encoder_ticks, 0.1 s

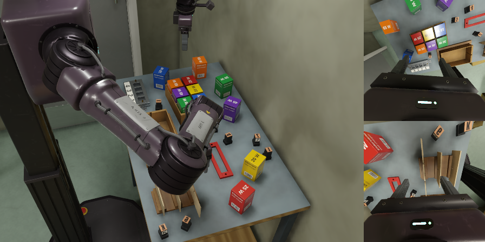R joints 61 55 -94 111 -68 -25 51, 356 -216 948, 0 0 -100, -100 -1 0, 83. L joints 119 47 -130 105 -67 14 -55, 477 252 1133, 0 -1 -100, -35 -94 1, 80. Torso joints 920. Base. Camera 120 -866 1867, 21 68 -71, 96 -29 1
2744,2676,974,3312,1269,1762,2631,83,3403,2577,572,3247,1283,2210,1418,80,920,0,0,2048

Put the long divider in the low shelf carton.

2709,2656,960,3262,1320,1746,2589,50,3403,2577,572,3247,1283,2210,1418,80,920,0,0,2048
